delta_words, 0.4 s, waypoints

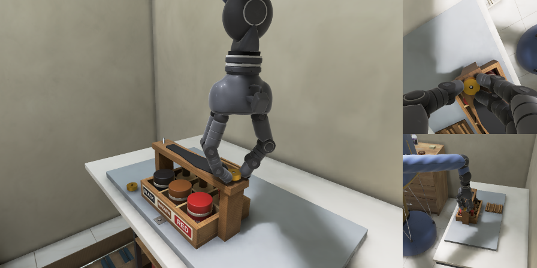R 70 198 395, 0 100 0, -99 0 -15, 19, tips 0 -22 176, 15 20 178, -15 20 178. Base. Camera 376, 1 31 95, 100 -3 0

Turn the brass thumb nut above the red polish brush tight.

R near 2 cw 46 close 15t500513495i500492497m500492497 B500500500
